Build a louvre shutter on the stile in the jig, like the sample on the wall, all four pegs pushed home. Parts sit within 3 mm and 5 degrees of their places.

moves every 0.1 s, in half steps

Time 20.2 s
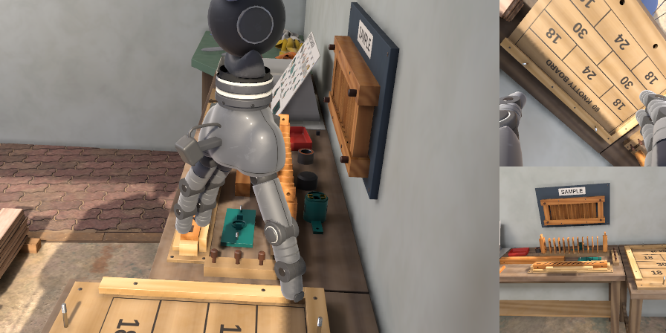C524 R503595394499600500435500576153t500408677i515590678m485590678e494460298

R497498500t500501500i500499500m500499500
R497494500t500509500i500491500m500491500
R496490501t500512500i500488500m500488500
R496490501t500511499i500489499m500489499
Rt500508499i500490499m500490499
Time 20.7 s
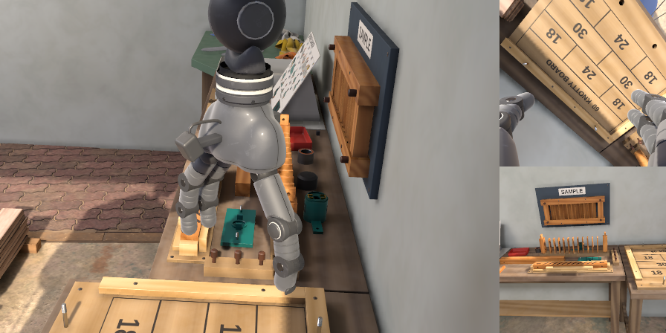C524 R503594394499600500435500576133t500421677i515577678m485577678e493459298

Rt500506500i500489500m500489500
Rt500506500i500488500m500488500
Rt500506500i500488500m500488500
Rt500507500i500488500m500488500
Rt500508500i500488500m500488500
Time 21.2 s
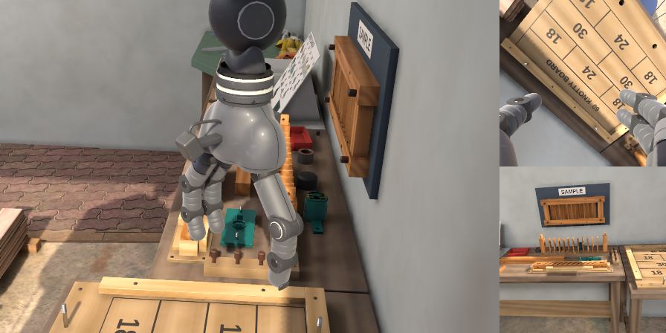C524 R503594394499600500435500576105t500431677i515559678m485559678e493459298

R493494501t500509500i500488500m500488500
Rt500509500i500488500m500488500
Rt500509500i500488500m500488500
Rt500509500i500488500m500488500
Rt500510500i500488500m500488500
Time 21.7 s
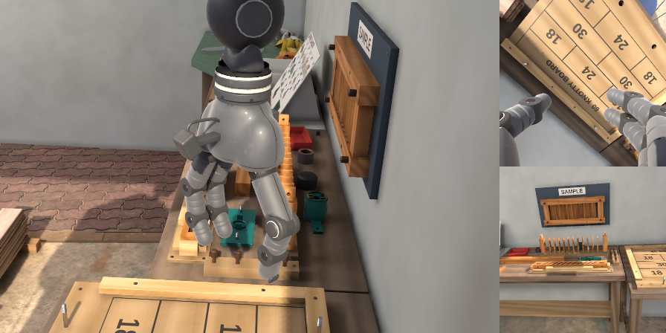C524 R503594394499600500435500576073t500445677i515541678m485541678e493459298

Rt500510500i500489500m500489500
Rt500512500i500495500m500495500
Rt500512500i500496500m500496500
Rt500512500
Rt500503499i500497499m500497499
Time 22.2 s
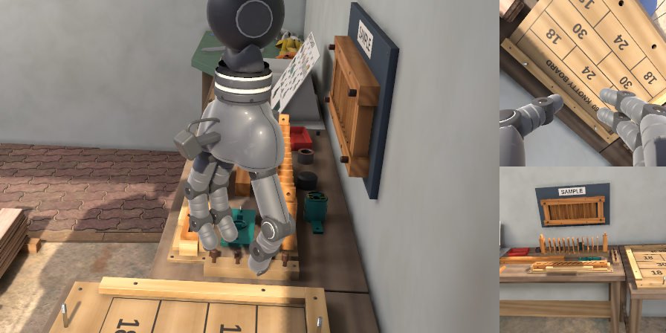C524 R503594394499600500435500576047t500463677i515532678m485532678e493459298

Rt500512497i500489498m500489498
Rt500504500i500499500m500499500
Rt500509499i500495499m500495499 B500501499
Rt500499501i500505501m500505501 B501505498
Rt500498501 B502509496
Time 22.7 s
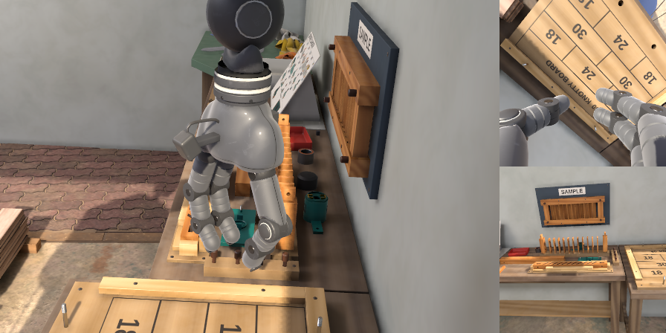C524 R502594395499600500435499576036t500470676i515528677m485528677e492459298

B503514494
R494496502 B504519492
B504523490
B505527488
B507532486
